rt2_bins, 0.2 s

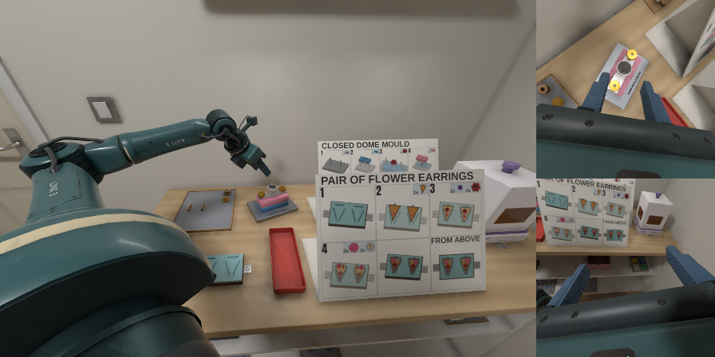R 299 -342 1128, 77 54 -34, 63 -67 38, 110. L 474 462 991, 60 -3 -80, -6 -100 0, 46. Base. Head 44 31. Camera 94 62 1285, 62 60 -51, 70 -72 0

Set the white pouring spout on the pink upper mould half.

0 128 128 128 128 128 128 0 122 129 138 128 128 128 148 128 128 128 128 128
